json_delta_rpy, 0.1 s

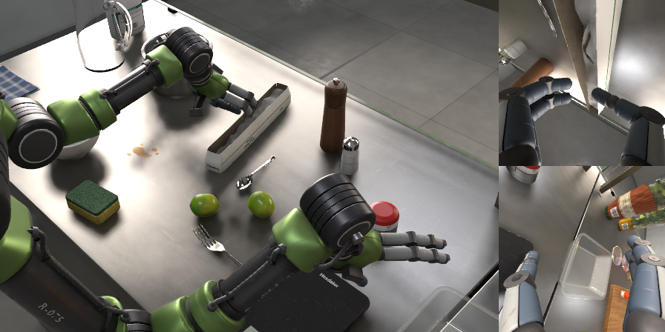R 587 -429 150, 70 -31 -65, 36 -63 69, 126, tips 0 -75 146, 12 74 147, -12 74 147. L 781 115 68, 53 -40 -74, 3 89 -46, 26, tips 0 22 129, 12 -21 130, -12 -21 131. Camera -15 -760 916, 51 56 -65, 72 -69 -3

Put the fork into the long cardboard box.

{"right": {"position": {"x": 0.2, "y": 0.3, "z": 0.0}}, "left": {"position": {"x": -12.2, "y": -10.0, "z": 8.8}, "rotation": {"roll": 5.4, "pitch": -2.0, "yaw": -2.4}}}
